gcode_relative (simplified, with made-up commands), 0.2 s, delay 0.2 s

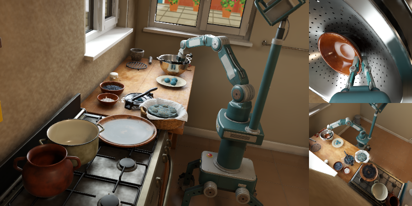R 476 -489 78, 18 -17 -97, -69 68 -25, 5. Base. Camera 352 1783 802, 11 -90 -43, -98 -17 10

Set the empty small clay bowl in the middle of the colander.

G91 G1 X1.0 Y0.3 Z-0.9 A0.3 B0.3 C0.0 S20.7
